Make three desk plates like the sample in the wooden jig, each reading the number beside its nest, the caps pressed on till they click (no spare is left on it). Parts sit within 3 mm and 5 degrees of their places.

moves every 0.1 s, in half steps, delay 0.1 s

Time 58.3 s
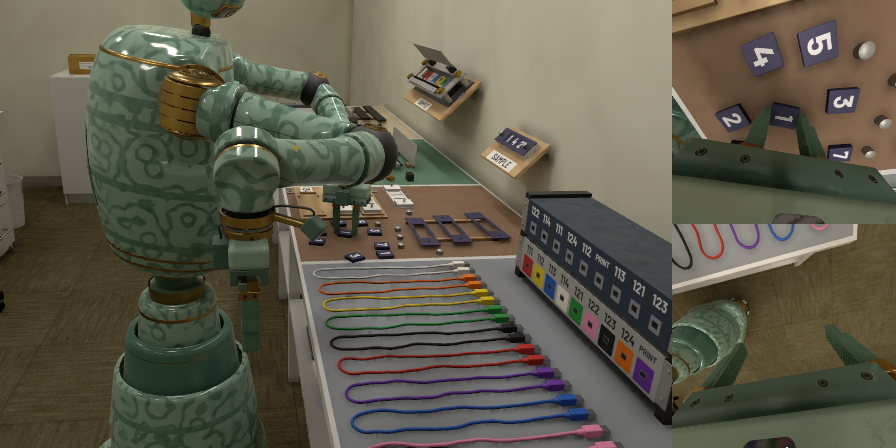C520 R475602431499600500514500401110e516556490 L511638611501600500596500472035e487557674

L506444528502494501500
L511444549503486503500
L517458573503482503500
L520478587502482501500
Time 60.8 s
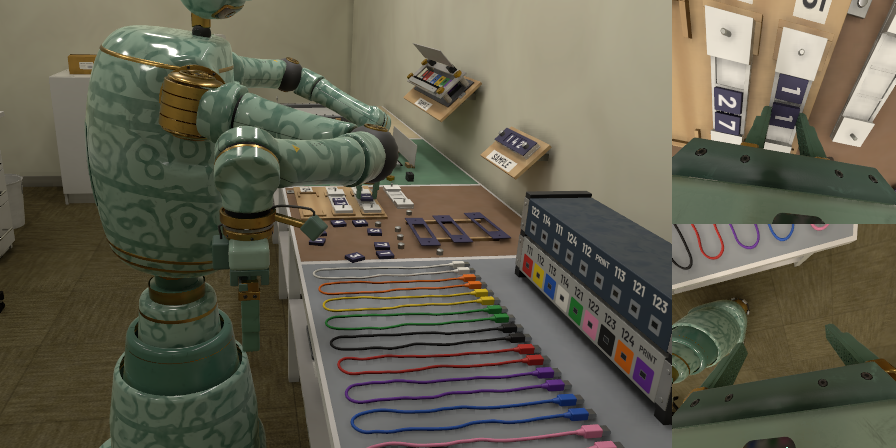C520 R475602431499600500515500401110e516556490 L526633671494600505599505514035e468550695

L501502498499500497500
L501504498496500494500
L500504500493500491500
L497502501495500492500
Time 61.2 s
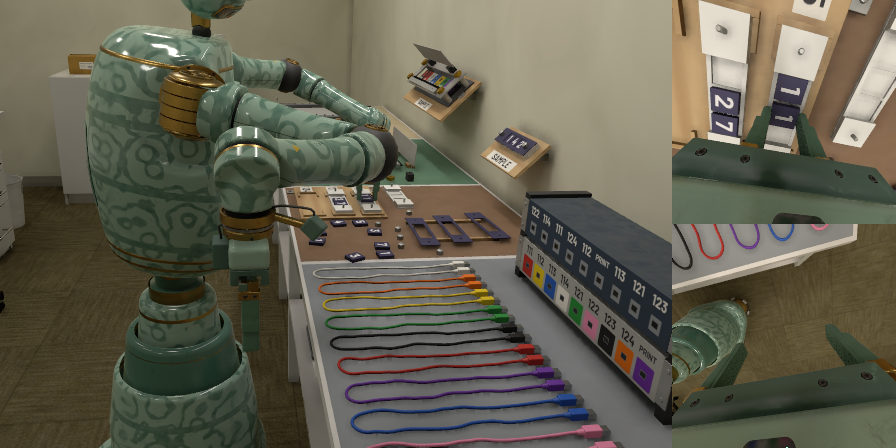C520 R475602431499600500514500401110e516556490 L526634670496600504599503514035e467551695

L497500501497500497500
hold
hold
L500500500500500500510
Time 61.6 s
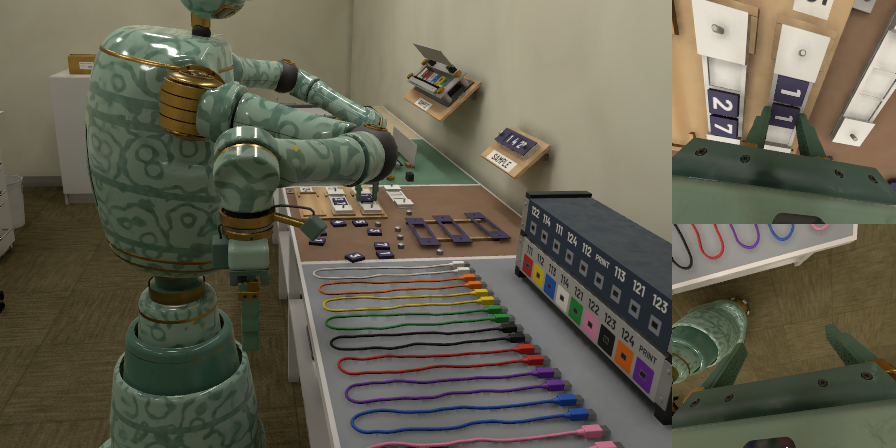C520 R475602431499600500514500401110e516556490 L526634671500600501599500514035e465551696

L500498500500500500508
hold
hold
hold
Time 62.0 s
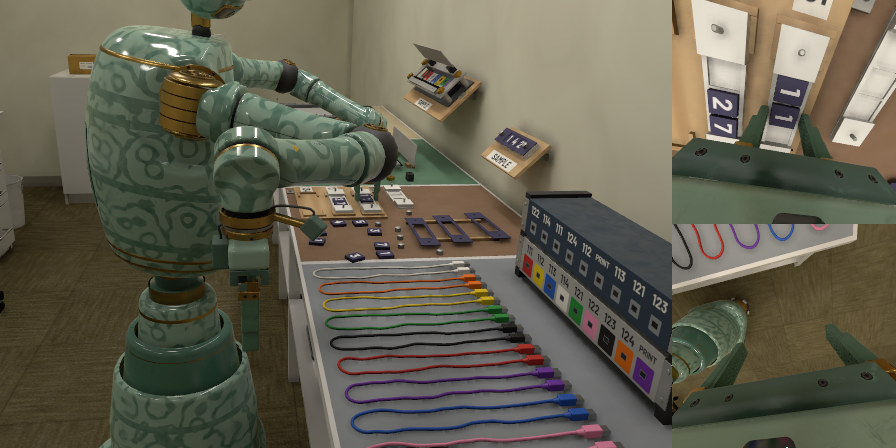C520 R475602431499600500514500401110e516556490 L526634671499600501599500514043e465551696

hold
L498482495
L497464486500500500504
L494458466500498500500
L492464443500496500500
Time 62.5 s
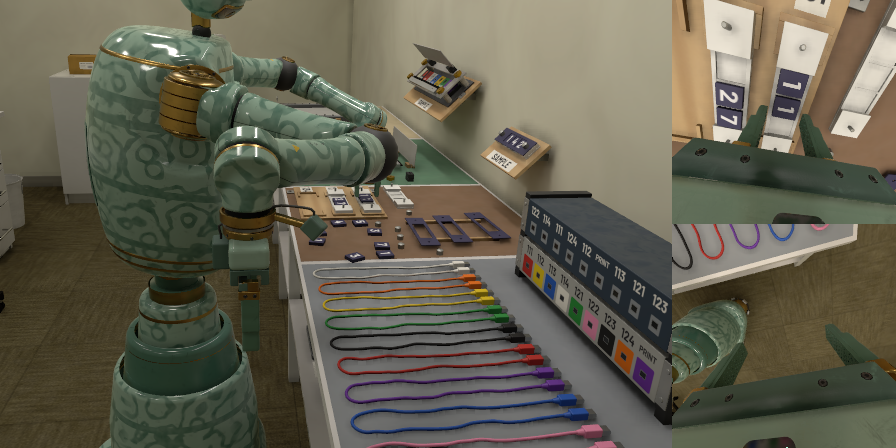C520 R475602431499600500514500401110e516556490 L526630668500600501599500514047e465550697

L489478423500494500500
L489490412500494500500
L488500410500494500500
L487504411500492500500e543498467
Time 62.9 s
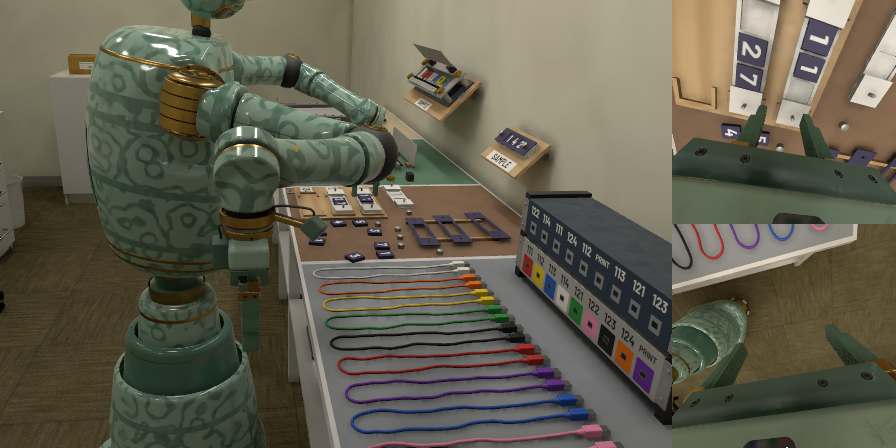C520 R475602431499600500514500401110e516556490 L524626652500600501598500518047e469547694

L487510416e541498466
L490512425498494499500
L492516443
L494514461500496500500
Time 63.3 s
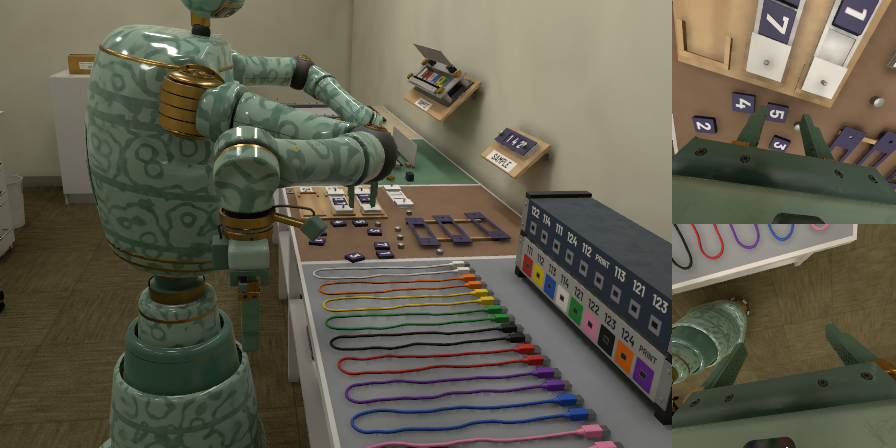C520 R475602430499600500514500401110e516556490 L522628635501600501597499523047e477547687

L497508480
L498502493
hold
hold
hold
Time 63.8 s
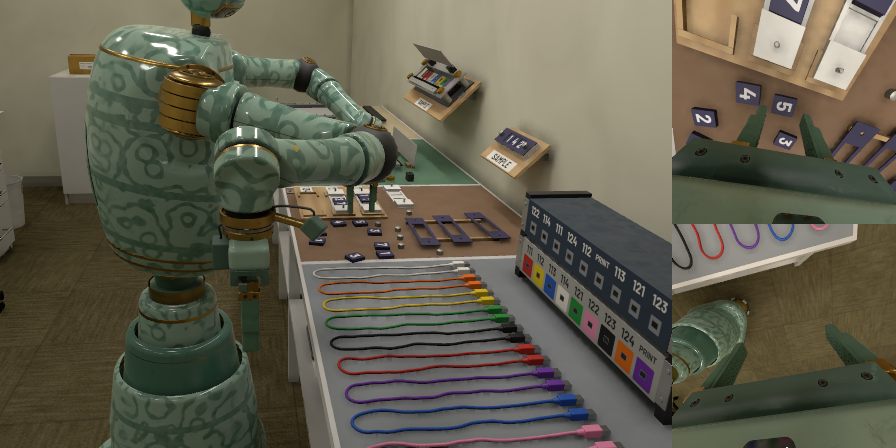C520 R475602431499600500515500401110e516556490 L521630631500600501597499524047e480549684

L499514504
L497528507
L497534507
L497530503
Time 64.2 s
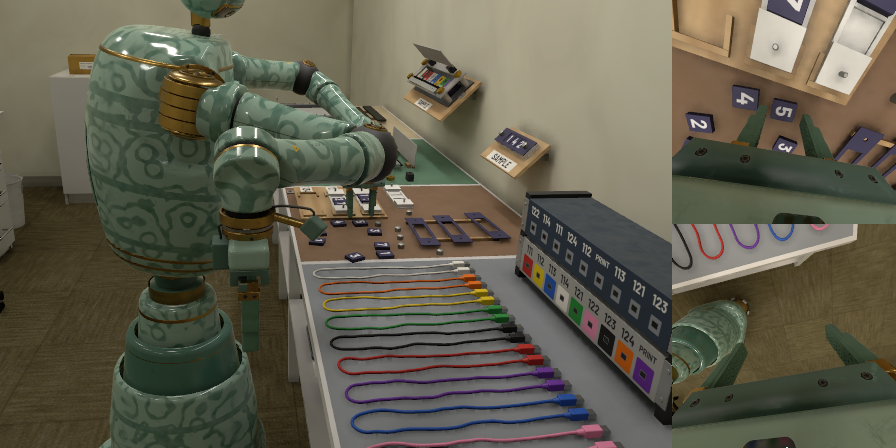C520 R475602431499600500514500401110e516556490 L521634632500600501597499524047e480550684

L497520501500502500500
L498512499
L500504500500500500500
hold
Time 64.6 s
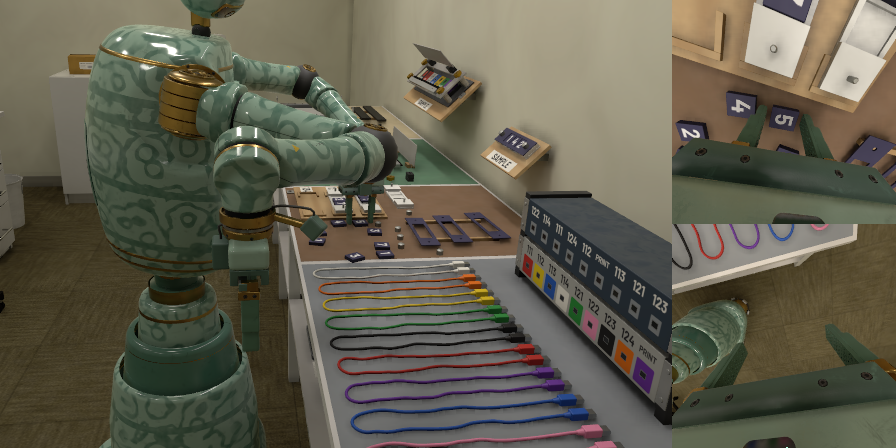C520 R475602431499600500514500401110e516556490 L521638632500600501597500524047e480553684

hold
L500498500500500500480
hold
hold
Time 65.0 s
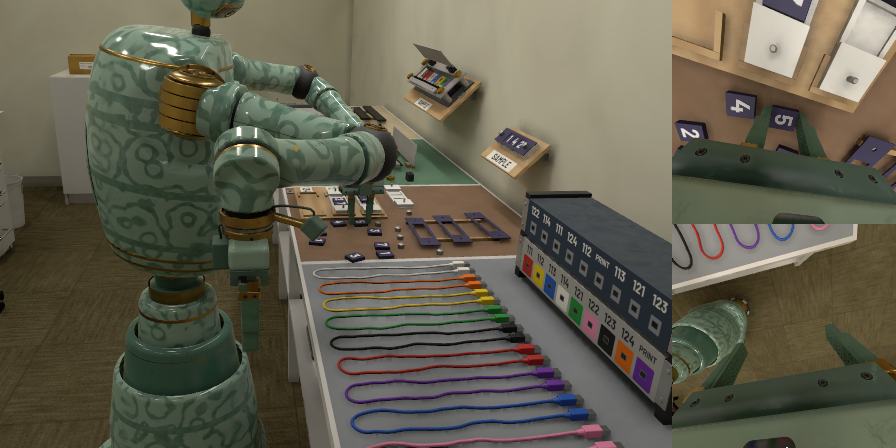C520 R475602431499600500514500401110e516556490 L521638632500600501597500524035e480553684

L498500499
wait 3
L500478504
L502456511
L506442530501502503500
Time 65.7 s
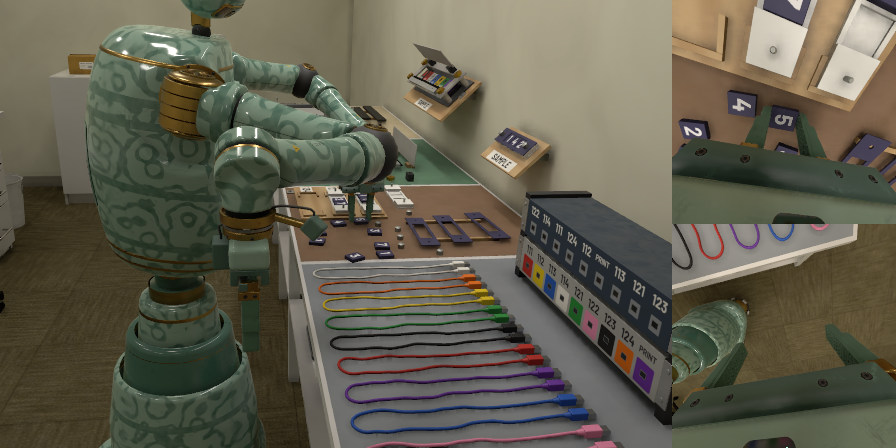C520 R475602431499600500515500401110e516556490 L521635633500600501597500524035e480553684

L510442553502506505500
L515462577502508505500
L519488591503508503500
L519508591503508503500
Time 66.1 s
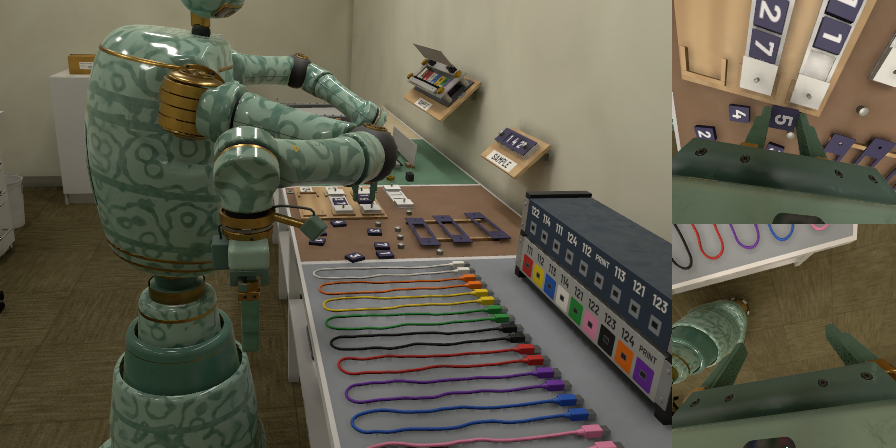C520 R475602430499600500514500401110e516556490 L524625646497600502598502520035e475547689

L518518582503506503500
L512524563504504501500
L508522542504504501500
L503514520
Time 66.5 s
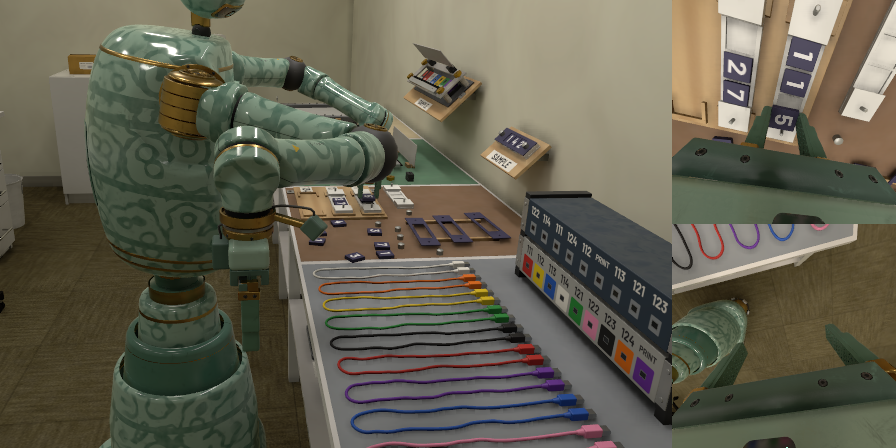C520 R475602431499600500514500401110e516556490 L527629661495600504599504515035e471549693

hold
hold
L500498500
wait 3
L500506500
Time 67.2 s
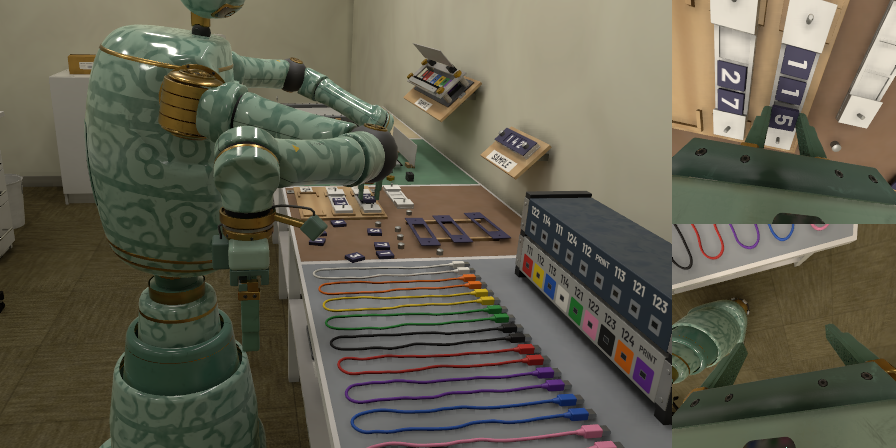C520 R475602431499600500514500401110e516556490 L527631663495600505599505515035e471550692

L499512502
L499514502
L498510499
L500506496
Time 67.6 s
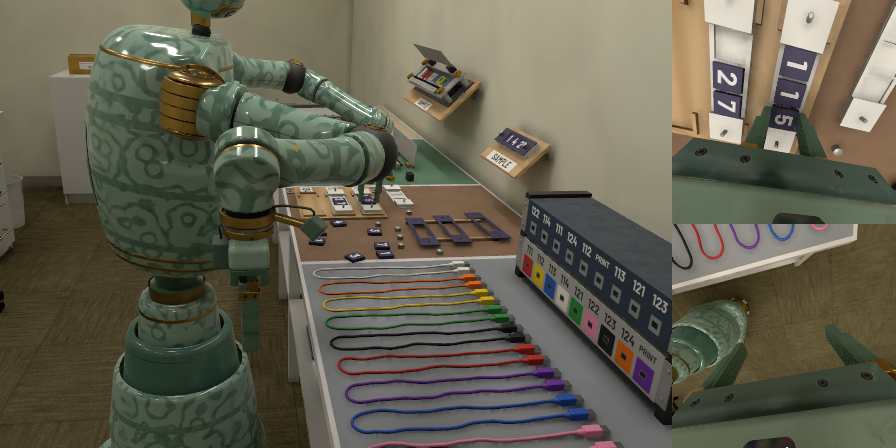C520 R475602431499600500515500401110e516556490 L527633663495600505599505515035e471551692

L501504496501502498500
L503504499496502494500
L499504502491500490500
hold
